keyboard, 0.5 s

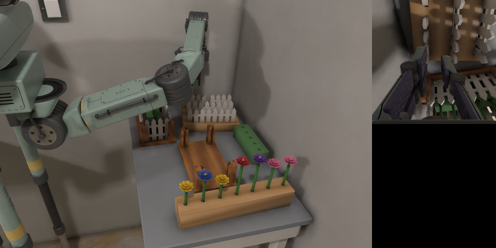R 53 503 1063, 0 100 0, 6 0 -100, 20. Camera 662, 2 55 83, 100 -3 0

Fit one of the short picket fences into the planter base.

> d6 f39 w15
